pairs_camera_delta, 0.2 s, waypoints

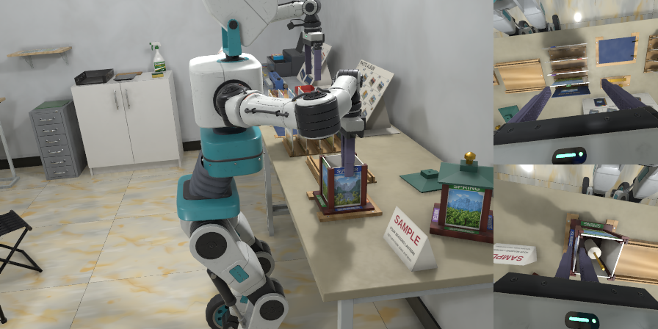R 289 17 1248, 8 92 38, -8 -37 92, 18. L 268 -365 1762, 7 92 37, -13 -36 92, 128. Base. Camera 634, -7 -92 -37

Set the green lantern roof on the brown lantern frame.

R: position x=-3 y=-39 z=-16 rotation rx=+0.8 ry=+8.5 rz=+2.6 | L: position x=+0 y=+0 z=+0 | base forward=+0 left=+0 turn_left=+0.0
